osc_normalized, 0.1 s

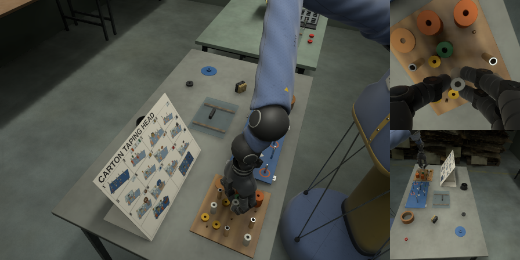R 664 308 110, 0 0 -100, -63 78 0, 11, tips 0 -16 177, 15 17 179, -15 16 178. Base. Camera 760 756 903, 5 -69 -73, -100 -8 0

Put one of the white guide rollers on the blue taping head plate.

[-0.043, -0.140, 0.068, 0.000, 0.000, 0.000, 1.00, 0.000, 0.009, -0.003, 0.000, -0.008, -0.002, 0.000, 0.000, 0.000, 0.000, 0.000, 0.000]
